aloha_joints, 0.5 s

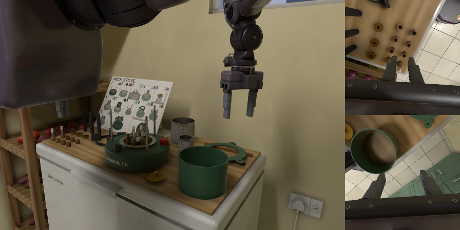R joints 126 59 -133 107 -75 14 86, 456 -324 243, 0 0 -100, 74 -68 0, 69. L joints 108 71 -127 97 -69 4 35, 441 415 146, 0 -1 -100, -99 -16 0, 22. Torso joints 855. Base. Camera -220 -451 407, 86 44 -25, 46 -89 2
[1.882, 1.237, -2.210, 1.698, -1.212, 0.062, 0.604, 0.20, 2.206, 1.028, -2.313, 1.872, -1.302, 0.247, 1.501, 0.63, 0.855, 0.000, 0.000, 0.000]

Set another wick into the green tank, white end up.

[1.704, 1.305, -2.143, 1.512, -1.127, 0.058, 0.259, 0.20, 2.204, 1.027, -2.314, 1.870, -1.301, 0.246, 1.500, 0.63, 0.855, 0.000, 0.000, 0.000]
